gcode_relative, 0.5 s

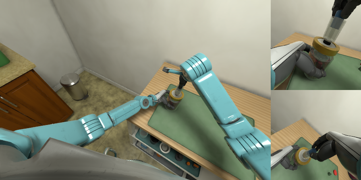R 515 -114 218, 0 -1 -100, 94 -33 0, 15, tips 15 32 124, 24 62 125, 6 61 125. L 516 -112 61, 1 -87 -50, -100 -1 0, 73, tips 15 -4 124, 21 -90 126, 4 -92 125. Base. Camera 109 19 642, 59 15 -79, 25 -97 0

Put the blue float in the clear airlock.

T1 G91 G1 X0.0 Y0.0 Z0.0 A0.0 B0.0 C0.0 S19.0
T1 M100 (thumb) -0.6 -12.1 3.3
T1 M100 (index) 0.8 6.1 1.2
T1 M100 (middle) 0.5 7.4 2.2
T2 G91 G1 X0.0 Y0.0 Z0.0 A0.0 B0.0 C0.0 S57.8
